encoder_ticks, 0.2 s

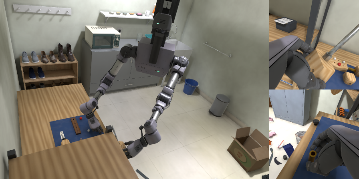R joints 2 22 85 64 -76 -40, 403 -275 57, -28 32 -91, 76 65 0, 32, tips 15 24 124, 23 71 125, 5 71 125, -11 40 66, -27 37 59. L joints 51 -13 40 42 -58 -3, 694 -48 253, -19 -72 -67, -97 26 -1, 73, tips 14 -5 124, 25 -92 128, 5 -93 126, -15 -91 121, -31 -61 109. Torso joints 626. Base. Camera 1465 23 1200, -84 -7 -54, -20 96 18
2074,2293,3017,2775,1184,1592,32,15,24,124,23,71,125,5,71,125,-11,40,66,-27,37,59,2629,1901,2502,2522,1391,2015,73,14,-5,124,25,-92,128,5,-93,126,-15,-91,121,-31,-61,109,626,0,0,2048

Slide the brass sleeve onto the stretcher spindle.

2074,2293,3018,2774,1184,1593,23,15,28,125,22,65,125,5,66,125,-11,41,66,-27,37,60,2630,1902,2501,2523,1390,2015,58,17,-41,119,24,-80,130,5,-81,125,-15,-88,122,-32,-62,110,626,0,0,2048
